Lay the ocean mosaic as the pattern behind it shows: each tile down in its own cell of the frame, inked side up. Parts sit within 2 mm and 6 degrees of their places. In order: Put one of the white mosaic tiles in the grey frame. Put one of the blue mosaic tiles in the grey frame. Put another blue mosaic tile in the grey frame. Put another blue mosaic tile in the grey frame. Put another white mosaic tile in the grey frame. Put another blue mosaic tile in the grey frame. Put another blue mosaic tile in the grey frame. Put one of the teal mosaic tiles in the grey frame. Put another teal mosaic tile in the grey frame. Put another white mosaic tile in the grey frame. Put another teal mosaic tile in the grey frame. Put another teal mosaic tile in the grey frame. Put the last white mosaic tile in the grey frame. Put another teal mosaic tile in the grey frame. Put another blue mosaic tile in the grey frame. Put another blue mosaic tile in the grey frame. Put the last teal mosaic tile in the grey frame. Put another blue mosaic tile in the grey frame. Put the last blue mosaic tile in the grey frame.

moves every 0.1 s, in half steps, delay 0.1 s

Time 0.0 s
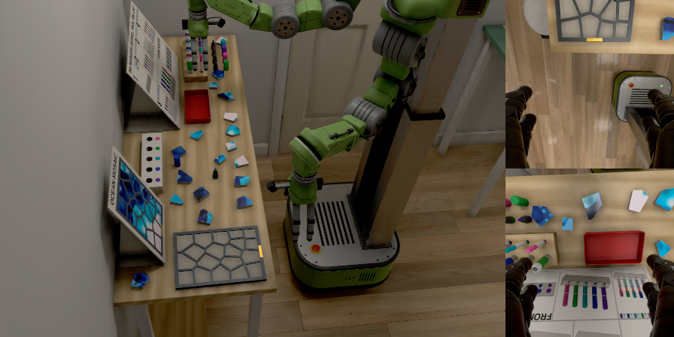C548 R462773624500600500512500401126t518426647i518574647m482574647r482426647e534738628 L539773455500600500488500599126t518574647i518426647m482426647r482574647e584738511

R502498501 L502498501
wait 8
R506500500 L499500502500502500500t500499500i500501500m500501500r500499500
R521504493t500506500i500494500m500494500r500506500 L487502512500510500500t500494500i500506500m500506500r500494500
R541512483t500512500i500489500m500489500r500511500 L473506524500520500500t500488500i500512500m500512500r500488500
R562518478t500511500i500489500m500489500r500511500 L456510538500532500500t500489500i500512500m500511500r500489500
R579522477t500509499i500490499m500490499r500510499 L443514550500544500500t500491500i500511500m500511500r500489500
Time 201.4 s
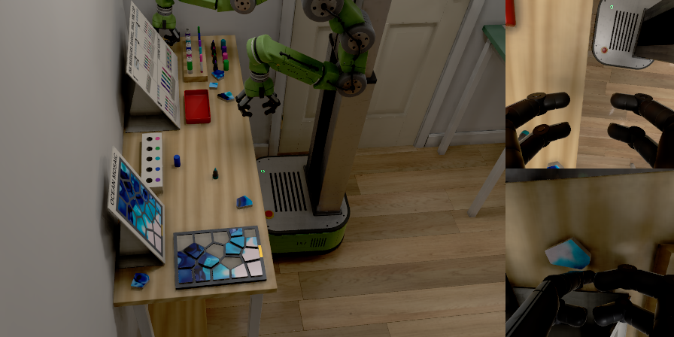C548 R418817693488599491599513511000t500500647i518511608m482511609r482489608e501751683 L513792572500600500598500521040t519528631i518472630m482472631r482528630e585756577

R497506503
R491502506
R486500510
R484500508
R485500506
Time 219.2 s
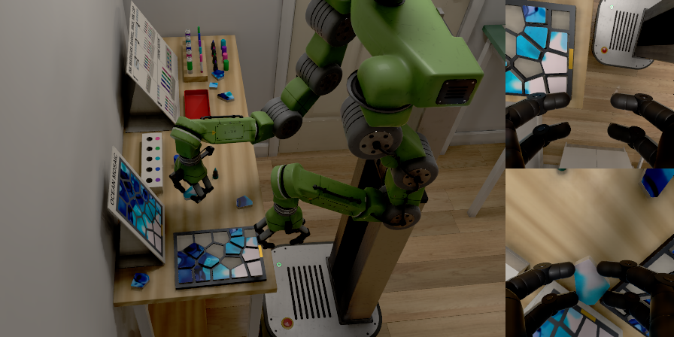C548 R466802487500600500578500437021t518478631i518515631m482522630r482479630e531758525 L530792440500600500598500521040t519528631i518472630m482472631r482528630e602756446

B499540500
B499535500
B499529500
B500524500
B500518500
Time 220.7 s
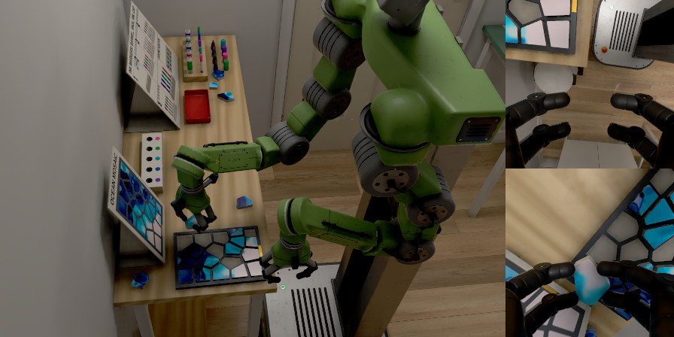C548 R471802465500600500573500431021t518478631i518515631m482522630r482479630e534759505 L532792420500600500598500521040t519528631i518472630m482472631r482528630e604756425

R547508467500542500500m500492496r500507496
R557508458500552500500t500505498i500494498m500491495r500508495
R564510452500558500500t500506498i500493497m500490495r500509495
R566512450500562500500i500492497m500489495r500510495
R564510452498560499500
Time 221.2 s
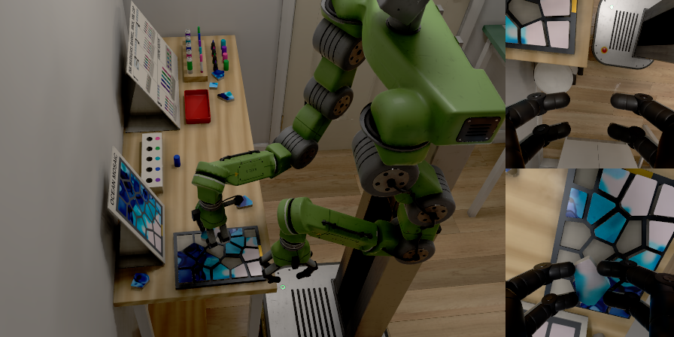C548 R485805454499600501533501406021t518478631i518515631m482522630r482480630e541762503 L532792420500600500598500521040t519528631i518472630m482472631r482528630e604756425

R557508458498552499500t500506497i500492496
R547508467499544498500
R533506477500532500500
R521502484498520501500
R513500493498510499500
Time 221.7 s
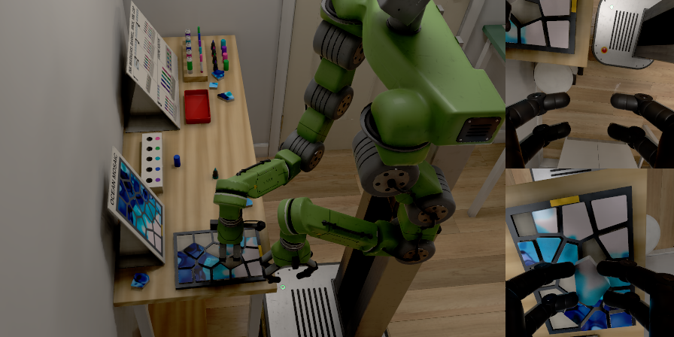C548 R496807446500600500498500400021t518478631i518515631m482522630r482480630e545763502 L532792420500600500598500521040t519528631i518472630m482472631r482528630e604756425

Rt500504498i500495497m500492496r500507497
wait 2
Rr500506497
hold
R499500502
hold
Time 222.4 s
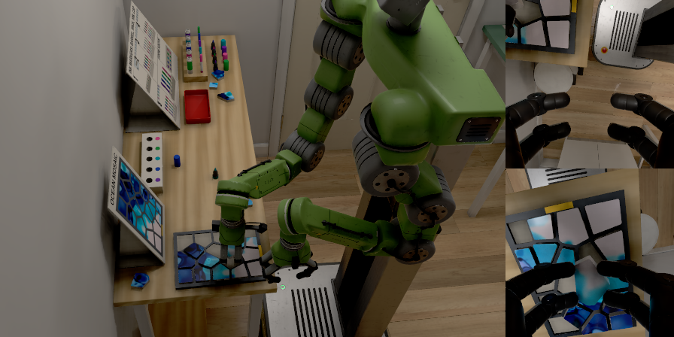C548 R496807445500600500496500400021t518478631i518515631m482522630r482479630e545763502 L532792420500600500598500521040t519528631i518472630m482472631r482528630e604756425

hold
hold
R504512501501500502500
R504526501
R504538501500502500500
R504542501
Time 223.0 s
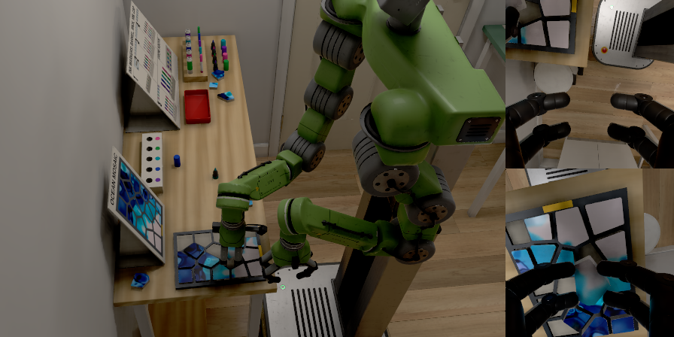C548 R497811445500600500496500400021t518478631i518515631m482522630r482479630e545764503 L532792420500600500598500521040t519528631i518472630m482472631r482528630e604756425

R504536501i500494496m500491495r500507497
R502526501t500505497i500493496m500490495r500508497
R501518502i500494497m500491495r500507497
R501512502t500504498i500495498m500492497
R501508502
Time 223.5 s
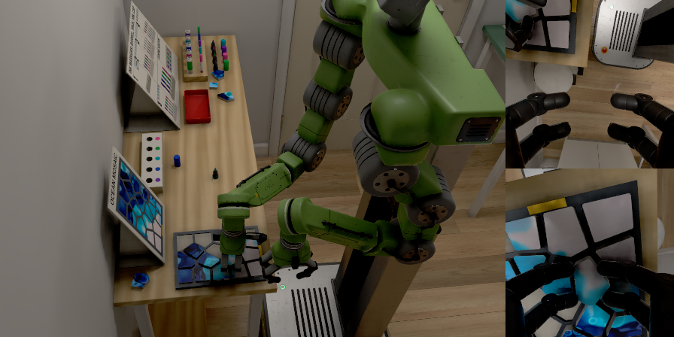C548 R497819445500600500495500400021t518478631i518515631m482522630r482479630e546764504 L532792420500600500598500521040t519528631i518472630m482472631r482528630e604756425

R502506501t500503498i500496498m500494497r500505498
Rt500501499i500499499m500498499r500502499
Rt500499500i500501500m500501500r500499500
Ri500502500m500502500
Rt500498500i500503500m500503500r500498500
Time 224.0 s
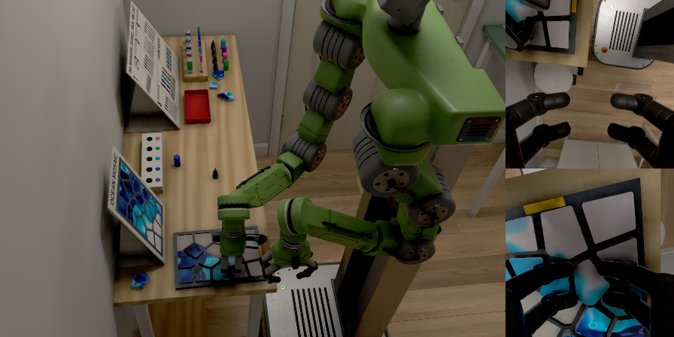C548 R497820445500600500496500400021t518478631i518515630m482522630r482479630e546765504 L532792420500600500598500521040t519528631i518472630m482472631r482528630e604756425

Rt500497500m500503500r500497500
Rt500493501i500508501m500505500r500494500
R501500502i500513500m500506500
Ri500513500
Ri500510500m500501500r500499500
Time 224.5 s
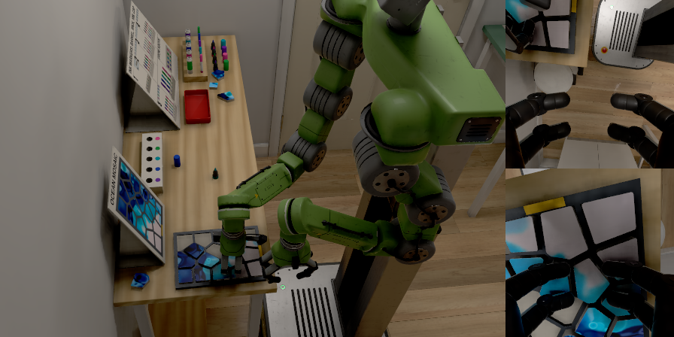C548 R497820445500600500496500400036t518472631i518525630m482528630r482473630e546765504 L532792420500600500598500521040t519528631i518472630m482472631r482528630e604756425

R501500502i500506500
R501494502
R501486502i500501501m500498501
R501476502t500502500i500497501
R502470506t500498499i500500501m500503500r500496500
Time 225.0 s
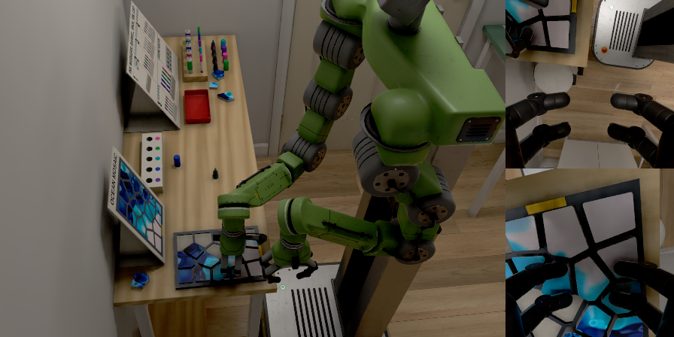C548 R497818445500600500496500400046t518470631i518532631m482528630r482473630e546764504 L532792420500600500598500521040t519528631i518472630m482472631r482528630e604756425

R506470531500502500500i500501500m500505500r500495500
R510476562500506500500
R511484590500510500500
R513490606502510499500
R515494614502510499500
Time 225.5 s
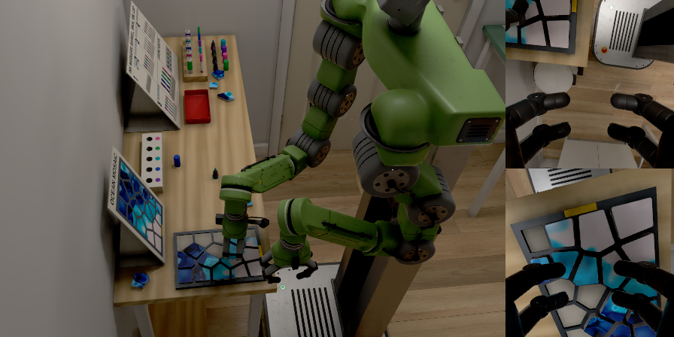C548 R499812459500600499491499400048t518468631i518532631m482532631r482468630e554766514 L532792420500600500598500521040t519528631i518472630m482472631r482528630e604756425

R516496616502510499500
R516496616502510499500
R514496610502510499500
R513496596502510499500
R510498580502508501500
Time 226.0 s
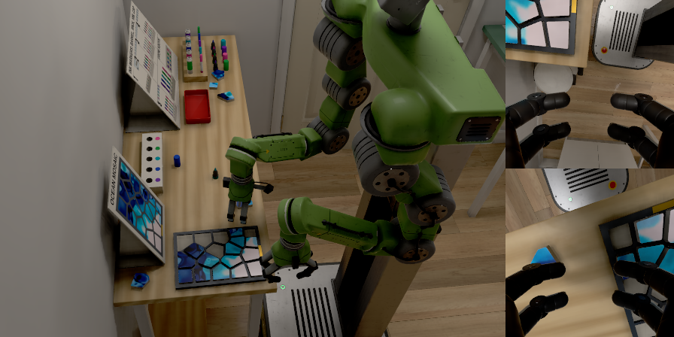C548 R502810489500600499482499402048t518468630i518532631m482532631r482468630e569766525 L532792420500600500598500521040t519528631i518472630m482472631r482528630e604756425

R507498558502506501500
R504498538
R501500520502502499500
hold
hold
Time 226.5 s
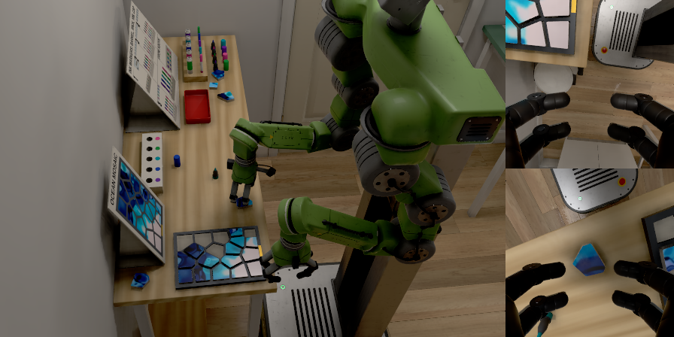C548 R504810500500600499478499402048t518468630i518532631m482532631r482468630e574765526 L532792420500600500598500521040t519528631i518472630m482472631r482528630e604756425

hold
hold
hold
R502512499
R502528499502502499500
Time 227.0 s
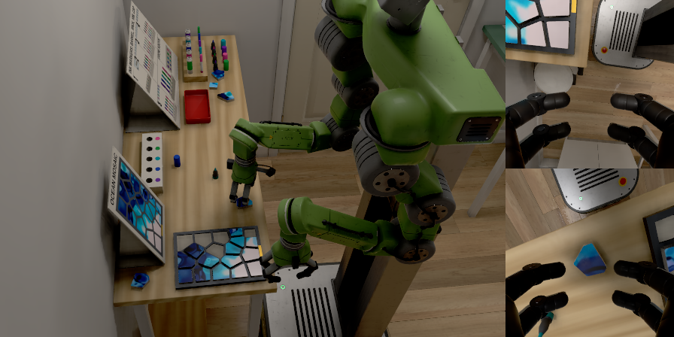C548 R504811500500600500478500402048t518468630i518532631m482532631r482468630e574765526 L532792420500600500598500521040t519528631i518472630m482472631r482528630e604756425

R500538500
R499542498500502500500
R500538500
R502532499
R500520500
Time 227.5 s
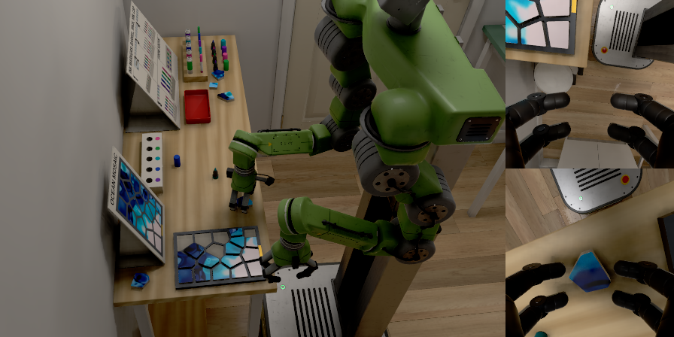C548 R504821500500600501477501403048t518468630i518532631m482532631r482468630e575766527 L532792420500600500598500521040t519528631i518472630m482472631r482528630e604756425

R500512500
hold
hold
R502500501
Rt500504500i500495500m500495500r500505501
hold
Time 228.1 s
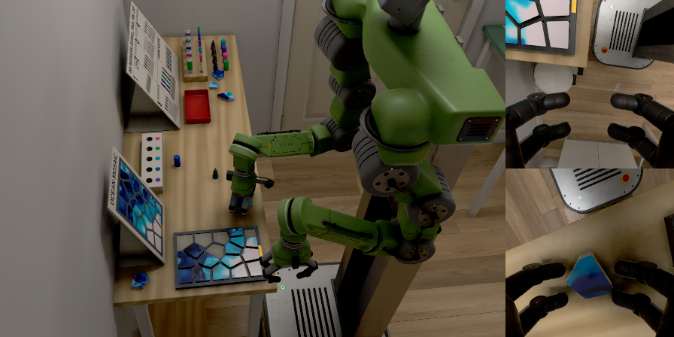C548 R504822500500600500477501403048t518468630i518532631m482532631r482468630e575766527 L532792420500600500598500521040t519528631i518472630m482472631r482528630e604756425

Rt500504500i500495500m500495500r500505500
Rt500505500i500495500m500495500r500505500
Ri500495500m500495500r500505500
Rt500503500i500495500m500495500r500505500
Rt500497500i500495500m500499500r500505500
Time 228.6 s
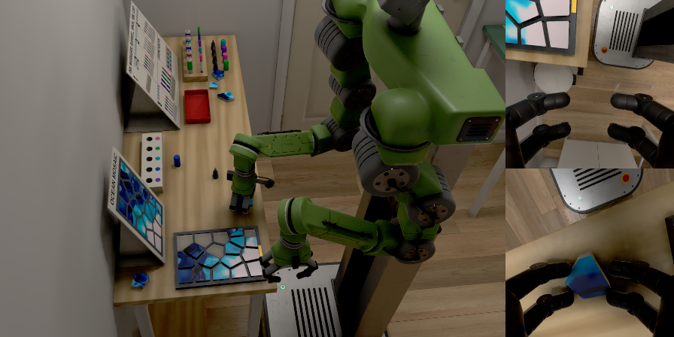C548 R504822500500600500477500403033t518475631i518524631m482525631r482476631e575766527 L532792420500600500598500521040t519528631i518472630m482472631r482528630e604756425

R500500500i500495500r500505500
Ri500495500r500505500
Ri500495500m500501500r500500499
Ri500495500r500499500
Rt500503500i500499500m500499500r500501500
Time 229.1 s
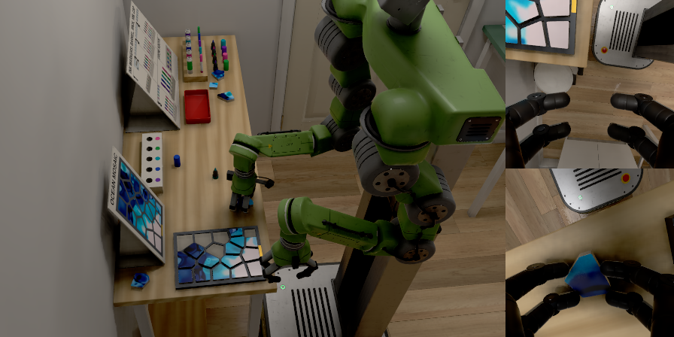C548 R504822500500600500477500403029t518472631i518517631m482525631r482480631e575766527 L532792420500600500598500521040t519528631i518472630m482472631r482528630e604756425

Rt500506499i500497498m500495498r500506498
Rt500508498i500493496m500491497r500510496
Rt500508497i500490494m500490496r500511495
R500500500i500489494
Ri500490495
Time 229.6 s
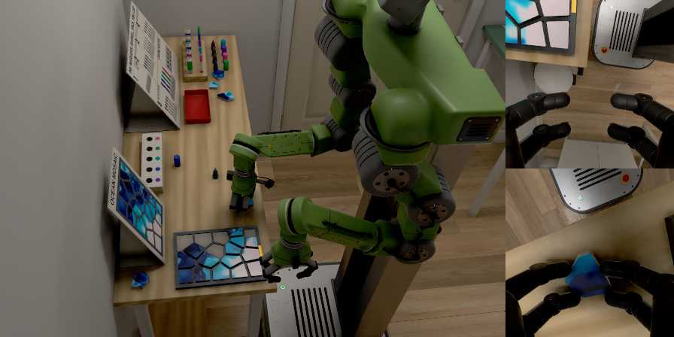C548 R504822500500600500477500403027t518474631i518518631m482524631r482482631e575766527 L532792420500600500598500521040t519528631i518472630m482472631r482528630e604756425

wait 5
R499502498
hold
hold
R500500500
R500498500
R500494500498500501500
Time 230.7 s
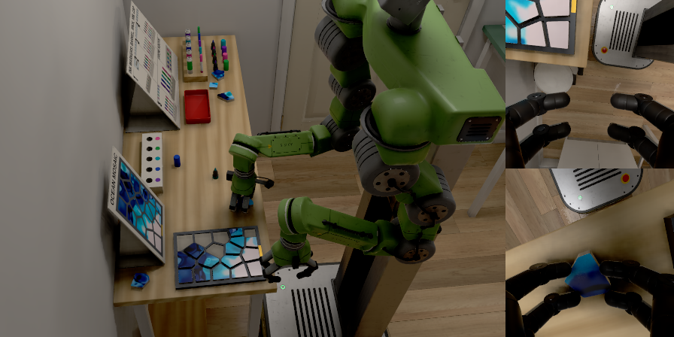C548 R504822500500600500477500403027t518474631i518518631m482524631r482482631e575766527 L532792420500600500598500521040t519528631i518472630m482472631r482528630e604756425

R500486500
R499476498500504500500
R493462481500514500500
R484456461500526500500
R471460435500536500500
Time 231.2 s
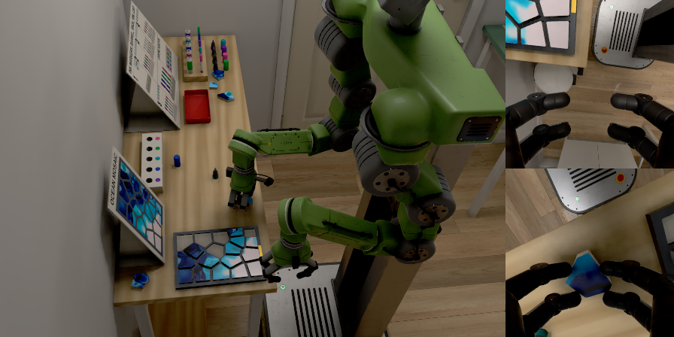C548 R502815496500600500467500406027t518475631i518518631m482520630r482483630e571766526 L532792420500600500598500521040t519528631i518472630m482472631r482528630e604756425

R464470416500542500500i500489494m500495498r500508497
R459476407500544500500
R461482405500546500500
R460486403498546499500
R461486407498546501500
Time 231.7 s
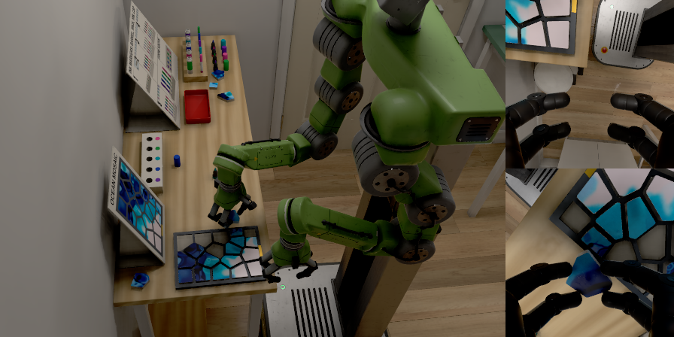C548 R492809472500600501432501426027t518475631i518519632m482520629r482483630e552766515 L532792420500600500598500521040t519528631i518472630m482472631r482528630e604756425

R464488418498540501500
R473490435498532501500
R480492454498522501500
R488494470498514501500
R495496487
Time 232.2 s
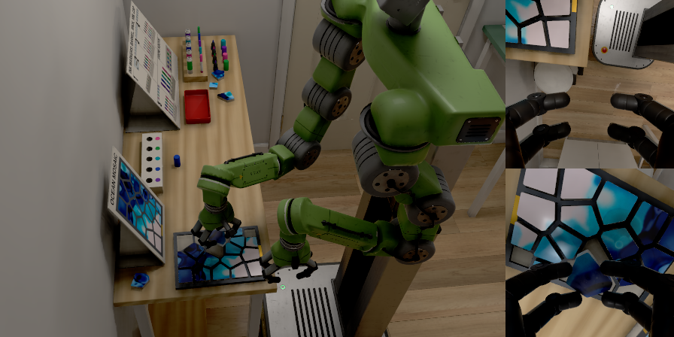C548 R485807456500600501415501447027t518475631i518519632m482520630r482483630e541763504 L532792420500600500598500521040t519528631i518472630m482472631r482528630e604756425

R499498498498502501500
hold
hold
R501498502t500507496i500488493m500496499
hold
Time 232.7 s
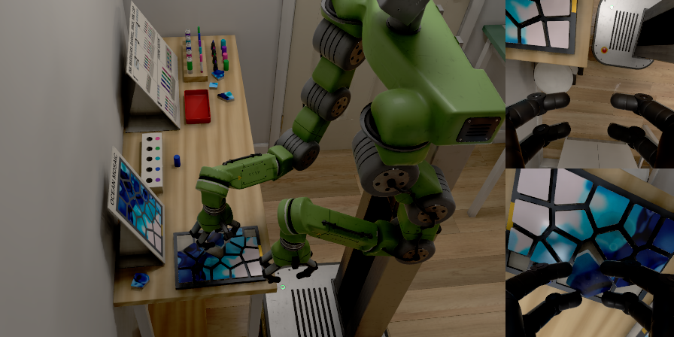C548 R484807455500600500415500447027t518475631i518519632m482520630r482483630e541763504 L532792420500600500598500521040t519528631i518472630m482472631r482528630e604756425

R501506502498504501500
R501520502498510501500
R501532504500512500500
R499540504501512502500
R499540502501508502500
